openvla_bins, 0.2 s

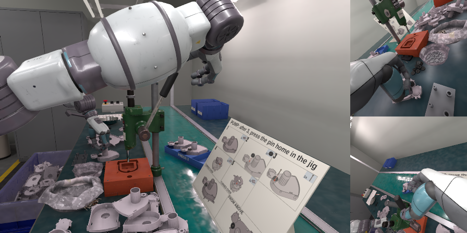R 31 -136 700, -64 26 72, 76 23 60, 72, tips 21 11 153, 30 104 155, 6 104 154. L -364 166 1107, -1 99 15, -88 -8 47, 0, tips 24 -48 133, 28 -65 135, 9 -55 81. Base. Camera 1231, 1 -97 -23

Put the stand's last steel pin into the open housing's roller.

128 128 128 128 128 128 155 128 128 128 128 128 128 128 128 128 128 128 128 126 129 125 0 128 128 128 128 128 128 128 128 128 128 128 128
